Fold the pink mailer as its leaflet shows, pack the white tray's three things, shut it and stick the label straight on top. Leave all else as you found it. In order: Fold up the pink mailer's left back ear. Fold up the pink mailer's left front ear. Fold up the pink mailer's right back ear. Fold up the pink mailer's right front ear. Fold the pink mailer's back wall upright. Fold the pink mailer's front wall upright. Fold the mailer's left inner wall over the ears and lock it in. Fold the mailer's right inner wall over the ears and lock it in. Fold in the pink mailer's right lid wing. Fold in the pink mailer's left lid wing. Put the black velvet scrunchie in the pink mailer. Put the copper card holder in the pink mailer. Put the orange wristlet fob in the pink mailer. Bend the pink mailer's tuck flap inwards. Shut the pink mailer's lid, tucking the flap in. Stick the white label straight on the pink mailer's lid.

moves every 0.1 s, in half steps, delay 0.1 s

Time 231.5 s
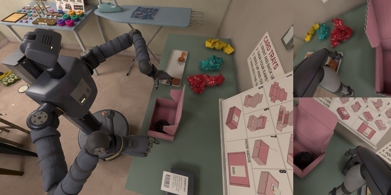C556 R490650292517597516598483496071t516488623i515606624m506543574r490540566l479539560e409658245 L518676393500600500409500459087t515503625i523401626m506401625r490460565l479461558e473630460

L534512549500464500500t499500500i500499500m500502500
L535512547500464500500t500494501i500502501m500503500r500500499l500500499
L535512547501462498500t500498499i500504500m500503500r500500501l500500501
L535512547501462498500t500500499i500503499
L535512547502464501500t500501499m500503500r500500501e503500493
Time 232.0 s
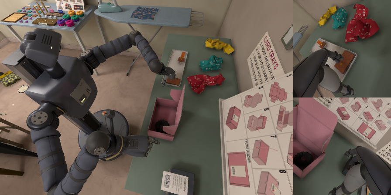C556 R490650292517597516598483496071t516488623i515606624m506543574r490540566l479539560e409658245 L528679406500600500429500429079t515499626i523404627m506405626r490460565l478461559e474632461

L535512547502464501500i500499500m501500500
L535510547500464500500t500495501i500502501m500503500r500500499l501500499
L535512547500464500500t500498500i500504500m500502500r500499500l501500500
L532512543500466500500t500497500i500502500r500500499l500500499
L519506527501478498500t500492500i500504500m500504499r500500498l500500498
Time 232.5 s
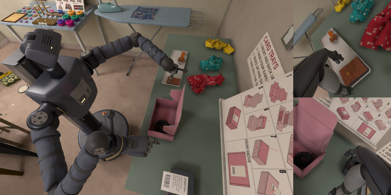C556 R490650292517597516598483496071t516488623i515606624m506543574r490540566l479539560e409658245 L538683419499600500458499409075t515498625i523407626m506408625r490460566l479461559e475634458

Lt500500499i500501500m500500499r500500501l500500501
Lt500498500i500502500m500502500r500500501l501500500
L498500499t500504500i500499500m500498501l500500501
Lt500503500
hold
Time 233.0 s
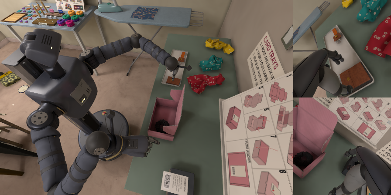C556 R490650292517597516598483496071t516488623i515606624m506543574r490540566l479539560e409658245 L540684423500600500467500406070t515495625i523410626m506410625r490460566l479461559e476635457

hold
hold
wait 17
L506522511
L511544522
L508550523
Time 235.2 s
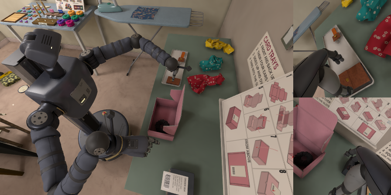C556 R490650292518597516598483496071t516488623i515606624m506543574r490540566l479539560e409658245 L541687424500600500467500406074t515498625i523409626m506409626r490460566l478461560e476636457

L507540516
L504526510e498504504
L503514510
L505506515
L508500518
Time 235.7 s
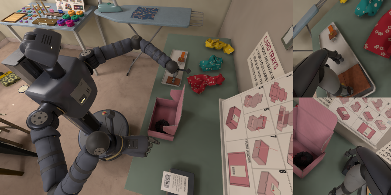C556 R490650292517597516598483496071t516488623i515606624m506543574r490540566l479539560e409658245 L542695428500600500467500406074t515498625i523409626m506409626r490460566l478461560e475639459

L504486512
L498472499
L491470479
L488476467
L492486477
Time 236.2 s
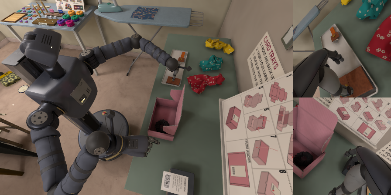C556 R490650292517597516598483496071t516488623i515606624m506543574r490540566l479539560e409658245 L542690428500600500467500406074t515498625i523409626m506409626r490460566l478461560e475638459

hold
L500500500
hold
hold
hold
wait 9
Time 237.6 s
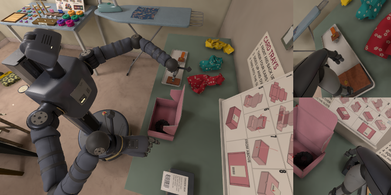C556 R490650292517597516598483496071t516488623i515606624m506543574r490540566l479539560e409658245 L542689426500600500467500406074t515498625i523409626m506409626r490460566l478461560e476637458

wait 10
L504518506
L507534509
L505534509
L503522503
L500510500
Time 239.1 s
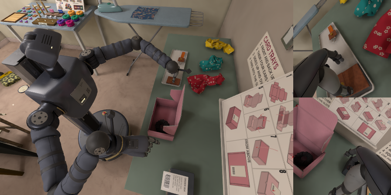C556 R491650292517597516598483496071t516488623i515606624m506543574r490540566l479539560e409658245 L543695427500600500467500406074t515498625i523409626m506409626r490460566l478461560e476640458

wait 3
L500502500
L501502503
L504502510
L506502518
L506502522t500498500
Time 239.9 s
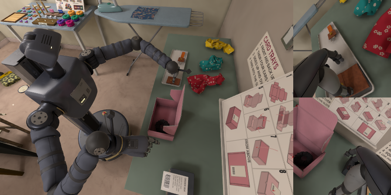C556 R490650292517597516598483496071t516488623i515606624m506543574r490540566l479539560e409658245 L543696428500600500467500406075t515499624i523409626m506409626r490460566l478461560e475640459

L505494515
L500480500e502482496
L496472483e500480494
L489476469
L488486471
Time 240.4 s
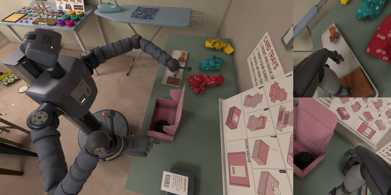C556 R490650292517597516598483496071t516488623i515606624m506543574r490540566l479539560e409658245 L543692429500600500467500406074t515498624i523409626m506409626r490460566l478461560e475638459

L493494484
hold
hold
hold
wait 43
L497514497
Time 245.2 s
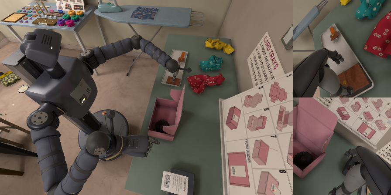C556 R490650292517597516598483496071t516488623i515606624m506543574r490540566l479539560e409658245 L542690425500600500467500406074t515497624i523409626m506409626r490460566l478461560e476637457

L494528493
L496528494
L499518497
L501512503
L500510504
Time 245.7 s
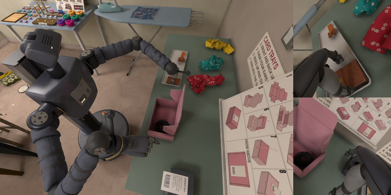C556 R490650292517597516598483496071t516488623i515606624m506543574r490540566l479539560e409658245 L541695424500600500467500406074t515498624i523409626m506409626r490460566l478461560e476640457

L501512507
L503514508t500499500
L502514505t500497501i500498500
Lt500491501i500501500m500503500r500500499l500500499
Lt501484501i500505500m500506499r500500497l501500497
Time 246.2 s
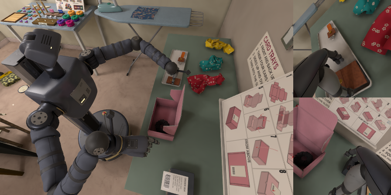C556 R490650292518597516598483496071t516488623i515606624m506543574r490540566l479539560e409658245 L542696425500600499467499406078t515501624i523408626m506409626r490460566l478461560e476640458

Lt501478500i500508500m500508499
L500514504t501478500i500507500m500507499r500500497l501499497
Lt500502500i500498500m500496501r500500502l500500502
Lt500506500i500498500m500497501r500500502l500500502
Lt500506499
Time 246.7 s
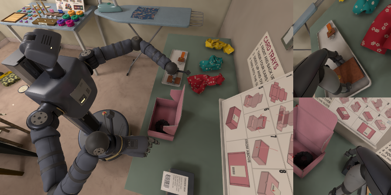C556 R490650292518597516598483496071t516488623i515606624m506543574r490540566l479539560e409658245 L542696425500600499467499406058t515488625i523415626m506415625r490460563l479460557e476641458

Lt500498500i500499500m500502500r500500501l500500501
Lt501491500i500502500m500504500r499500500
Lt501489500i500503500m500505500r500499498l500500498
Lt500489499i500504499m500506499r500500497
Lt500489499i500505500m500508499r500500497
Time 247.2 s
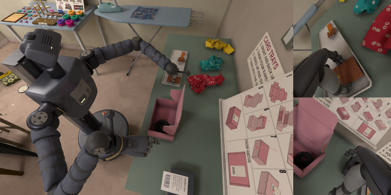C556 R490650292517597516598483496071t516488623i515606624m506543574r490540566l479539560e409658245 L542697426500600500467500406061t515490624i523413626m506414625r490460565l479461558e476641458

Lt500488499i500506500m500509499r500500497l501499498
Lt500486499i500507500m500510499r500500497l501499498
Lt500485499i500507500l501499498
Lt501483498i499508500m500510499r500499497l500500498
Lt501482498m500511499l500500498
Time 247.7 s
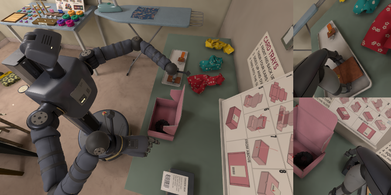C556 R490650292517597516598483496071t516488623i515606624m506543574r490540566l479539560e409658245 L542697426500600500467500406058t515488624i524415626m506416625r490460560l479460554e476641458

hold
Lr500499498l500499498
hold
hold
Lr499499499l500499499
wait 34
Lt500482497i500507499m499510498
hold
hold
hold
hold
hold
hold
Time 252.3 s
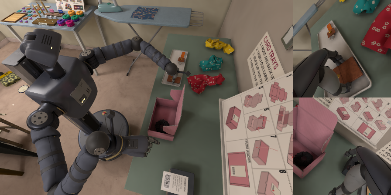C556 R490650292517597516598483496071t516488623i515606624m506543574r490540566l479539560e409658245 L542697426500600500467500406057t515488624i524416625m506416625r490457556l478458551e476641458

L500488500
L499470497
L493454491500508500500
L485444483500518500500
L478438474500528500500e489464517
L475438466500534500500
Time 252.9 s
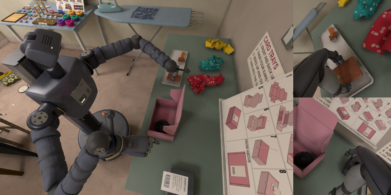C556 R490650292517597516598483496071t516488623i515606624m506543574r490540566l479539560e409658245 L540689424500600500460500408057t515488624i524416625m506416625r490457556l478458551e475637459

L474446463500536500500
L472460463499536502500
L472472463499536502500
L474480463500536500500
L474488463500536500500
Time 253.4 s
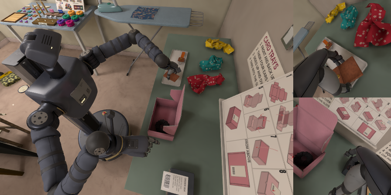C556 R490650292517597516598483496071t516488623i515606624m506543574r490540566l479539560e409658245 L533676414500600500432500427057t515488624i524416625m506416625r490457556l478458551e472631463

L472494463500536500500
L473496465500536500500
L474496463500536500500e494492510
L474496463500536500500
L472496463500536500500
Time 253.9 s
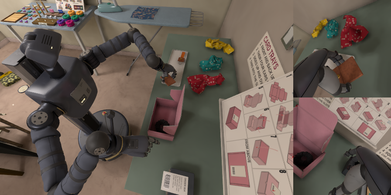C556 R490650292517597516598483496071t516488623i515606624m506543574r490540566l479539560e409658245 L526674403500600501411500454057t515488624i524416625m506416625r490457556l478458551e471630466

L472496463499536502500
L474496463499536502500
L473498465498536499500
L474498463498536499500
L473496461500536500500
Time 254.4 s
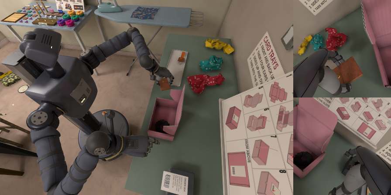C556 R490650292517597516598483496071t516488623i515606624m506543574r490540566l479539560e409658245 L518673393500600500401500487057t515488624i524416625m506416625r490457556l478458551e470630467

L471496454500536500500e503494493
L467496439500534500500e509492482
L466496425500532500500e518490462
L469498412500520500500
L480500405499508502500
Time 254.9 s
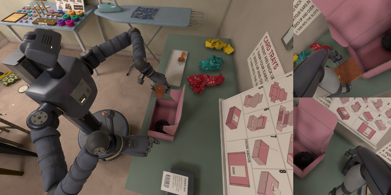C556 R490650292517597516598483496071t516488623i515606624m506543574r490540566l479539560e409658245 L510672378500600501402500521057t515488624i524416625m506416625r490457556l478458551e472629463

L509504411
L535510426
L547526448
L548542468e511516463
L529560486
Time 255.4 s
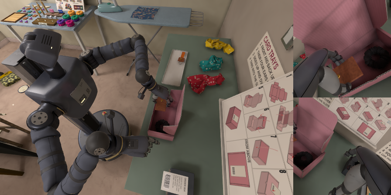C556 R490650292517597516598483496071t516488623i515606624m506543574r490540566l479539560e409658245 L514675356499600501403499524057t515488624i524416625m506416625r490457556l478458551e479629443

L510572497
L502572501
L501564503
L499550502
L499534502
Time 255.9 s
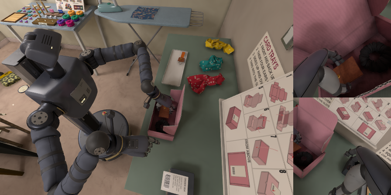C556 R490650292517597516598483496071t516488623i515606624m506543574r490540566l479539560e409658245 L518693354499600500403499524057t515488624i524416625m506416625r490457556l478458551e481638440

L500516500
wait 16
Lt500490499i500504500m500506499
Lt500499500i500501500m500501500
Lt500501500i500499500m500499500
Lt500502500i500497500m500498500
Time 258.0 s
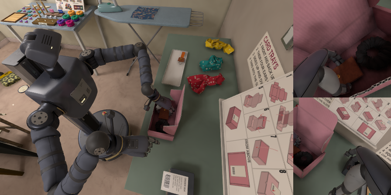C556 R490650292517597516598483496071t516488623i515606624m506543574r490540566l479539560e409658245 L518697354500600500403500524058t514489624i524415625m506416625r490457556l478458551e481641440

Lt501500500i500498500
Lt500501500i500498500m500498500
Lt500503500i500497500m500496500
hold
Lt500503500i499500500m500499500r500501502l500501502
Li500501500m500501500r500501504l500501503
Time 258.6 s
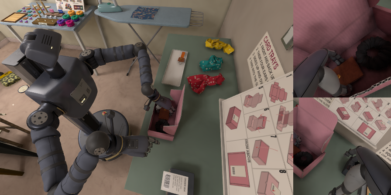C556 R490650292517597516598483496071t516488623i515606624m506543574r490540566l479539560e409658245 L518697354500600500403500524067t515493624i524411625m506411625r490457556l478458551e481641440

Lt500504500i500499500m500499500r501503505l501502505
Lt500503500r500501506l501501503
Ll501502503
Lr500499503l501501503
Lt500503500i500497500m500497500r500500502
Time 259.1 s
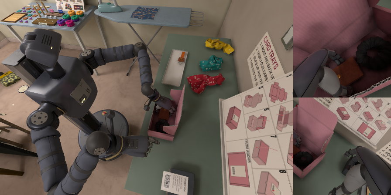C556 R490650292517597516598483496071t516488623i515606624m506543574r490540566l479539560e409658245 L518697354500600500403500524072t515497624i523410625m506410625r490460563l479460556e481641440

Lr500500502l500500502
hold
Ll500500501
L500478500e498480504
L500434500
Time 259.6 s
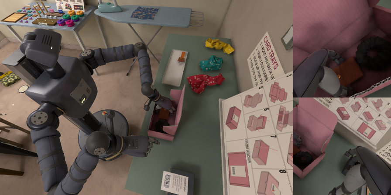C556 R490650292517597516598483496071t516488623i515606624m506543574r490540566l479539560e409658245 L518697355500600500403499524077t515500624i523407625m506407625r490460566l479461559e481641440

L495402502
L489394506
L473414519
L444456542e484470550
L440488568
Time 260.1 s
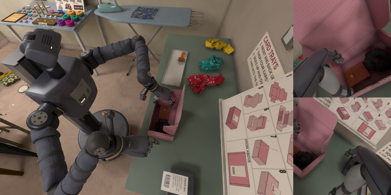C556 R490650292517597516598483496071t516488623i515606624m506543574r490540566l479539560e409658245 L513674357500600500403500524078t515500624i523407625m506407625r490460566l479461559e479630443

L469498591
L503502603
L527504604500502500500
L538506602t500498500i500501500m500501500e454516587
L544506598e453510573
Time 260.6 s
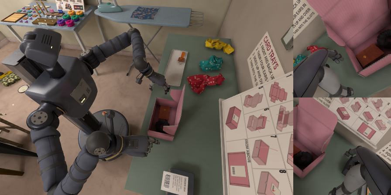C556 R490650292517597516598483496071t516488623i515606624m506543574r490540566l479539560e409658245 L511673383500600500403500525078t515500624i523407625m506407625r490460566l479461559e471631466

L547508595502502501500t500497500i500502500m500502500
L552510595t500491500i500505500m500504500r500500499l500500499
L552510595500502500500t500497500i500502500m500501500r500501500l501500500
L552510595i500501500m500502500
L552510595500502500500i500501500m500502500r500500501l500500501
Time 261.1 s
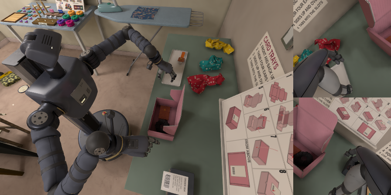C556 R490650292517597516598483496071t516488623i515606624m506543574r490540566l479539560e409658245 L524676409500600500404500526068t515493624i523411625m506410625r490460566l479461559e459635483

L550510594500502500500e472504525
L550510594501502498500t500499500i500502500m500502500
L552508595501502498500t500499500
L552510595500502500500
L553510593500502500500
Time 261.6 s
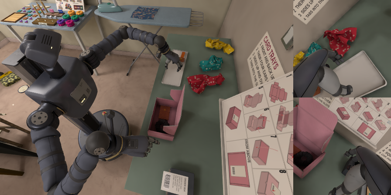C556 R490650292518597516598483496071t516488623i515606624m506543574r490540566l479539560e409658245 L538679436500600500404500528066t515494624i523413625m506413625r490460566l478461560e451638490

L551512592
L551510592501502498500
L550508594
L552510595501502498500e525498480
L551510592
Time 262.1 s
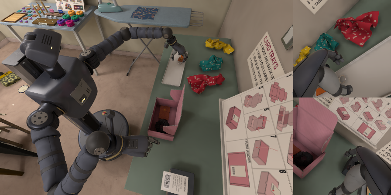C556 R490650292518597516598483496071t516488623i515606624m506543574r490540566l479539560e409658245 L552682462500600500405500530066t515494624i523413625m506413625r490460566l478461560e452640489

L549508587503502499500
L541508575502502501500
L523504544
hold
hold
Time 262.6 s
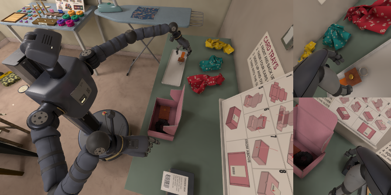C556 R491650292517597516598483496071t516488623i515606624m506543574r490540566l479539560e409658245 L562684480499600500405499532066t515494624i523413625m506413625r490460566l478461560e462641479

hold
hold
hold
L500500500
hold
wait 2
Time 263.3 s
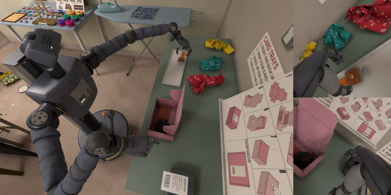C556 R490650292517597516598483496071t516488623i515606624m506543574r490540566l479539560e409658245 L562684480500600500405500531066t515494624i523413625m506413625r490460566l478461560e462641480

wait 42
L494520504500502500500
L490540509500504500500
L489546511
L493540508498502499500
L494530504
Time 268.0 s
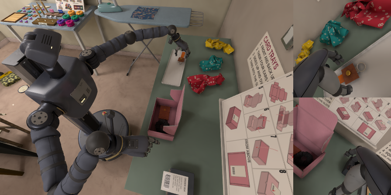C556 R490650292517597516598483496071t516488623i515606624m506543574r490540566l479539560e409658245 L561690481500600501406499533066t515494624i523413625m506413625r490460566l478461560e461644481

L497520501
L498518499
L496516500
L496510500
hold
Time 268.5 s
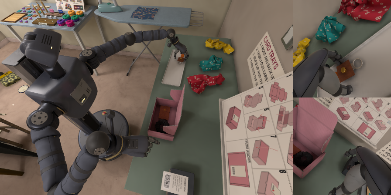C556 R490650292517597516598483496071t516488623i515606624m506543574r490540566l479539560e409658245 L559697482500600500406500534066t515494624i523413625m506413625r490460566l478461560e460647483

hold
Lt500499500i500501500
Lt500494500i500503500m500503500r500500499l501500499
Lt501488500i500506500m500505500r500500497l501500497
Lt501483499i500509500m500508499
Lt501483498i500510500m500509499r500500497l501500497
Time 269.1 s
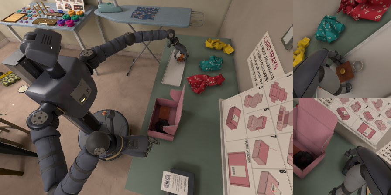C556 R490650292517597516598483496071t516488623i515606624m506543574r490540566l479539560e409658245 L559697482500600500406500534054t515486624i523417625m506417625r490460565l479461558e459647483

Lt499506500i500499500m500500501r500500502l500500502
Lt499509500i500497500r500500502l500500502
Lt499509500
Lt500504500r500500501l500500501
Lt500500501
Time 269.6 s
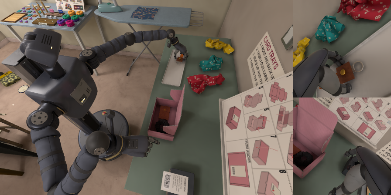C556 R490650292517597516598483496071t516488623i515606624m506543574r490540566l479539560e409658245 L559697482500600500406500534057t515490624i524417625m506418626r490460565l479461559e459647483

Lt500496500i500503500m500502499
Lt501493500m500503499
Lt501488499i500505500m500505499r500500498l500499498
Lt501483498i499508500m500509499r500500497l501500497
Lt500502500i500502500m500499500r500500501l500500501
Lt500496500i500503500m500503500r500500501l500500501
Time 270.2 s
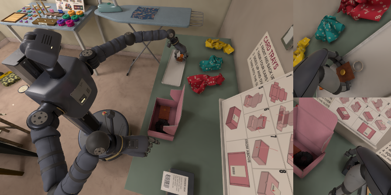C556 R490650292517597516598483496071t516488623i515606624m506543574r490540566l479539560e409658245 L559697482500600500406500534047t516483624i523421625m506420625r490460564l479461558e459647483

Lt500489498i500505499m500505499r500499498l500500499
Lt501482497i500507499m500508498r500500497
Lr500500497l501499497
Lt501483497i499509499m500510498r500500497
Ll501499498
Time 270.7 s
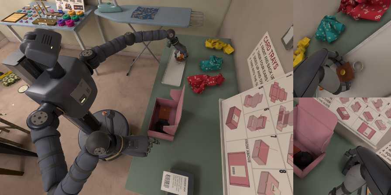C556 R490650292517597516598483496071t516488623i515606624m506543574r490540566l479539560e409658245 L559697482500600500406500534046t515483624i524422625m506421625r490460562l479460556e459647483

L500500500r500500497l500500498
Lt501482497m500509498l500500498
Lr500499497l500500498
hold
Ll500499498
Lr499499499
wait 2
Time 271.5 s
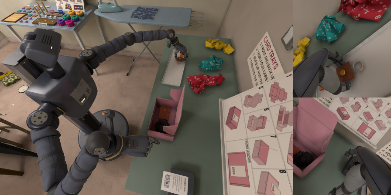C556 R490650292517597516598483496071t516488623i515606624m506543574r490540566l479539560e409658245 L559697482500600500406500534046t515483624i523423625m506422625r490458557l478459551e459647483

Lr500499499
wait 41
L500484500
L498468499
L494454489e494476510
L488444478
L482434465
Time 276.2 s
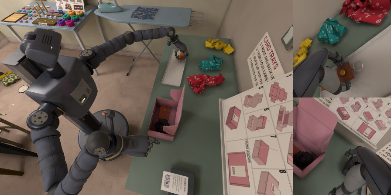C556 R491650292517597516598483496071t516488623i515606624m506543574r490540566l479539560e409658245 L559691481500600500406500534046t515483624i523423625m506422625r490458556l478459551e458644484

L476434453
L469442438500498500500
L463456427
L459472416500498500500
L455488408
